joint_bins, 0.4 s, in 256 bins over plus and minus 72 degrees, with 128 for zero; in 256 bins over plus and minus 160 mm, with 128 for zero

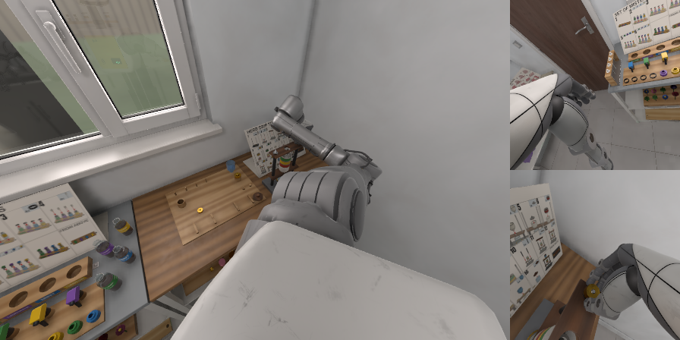R joints -29 56 39 102 26 -108 94, 176 -836 278, 0 0 -100, -53 -85 0, 19, tips 15 32 134, 26 67 136, 6 67 135, -11 46 60. L joints -3 56 28 134 61 -96 22, 451 509 373, 0 0 -100, -100 0 0, 104, tips 9 10 133, 25 -112 135, 6 -113 135, -11 -113 131. Torso joints 812. Base. Head -66 44. Camera 85 -77 775, 29 -66 -70, -91 -40 0

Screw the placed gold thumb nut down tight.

130 128 127 127 128 126 130 48 128 119 130 129 136 131 128 133 130 128 128 128 128 128 128 128 128 128 128 255 128 128 128 128 128 128 128 128 128 128 128 128 128 128 128 128 128 128
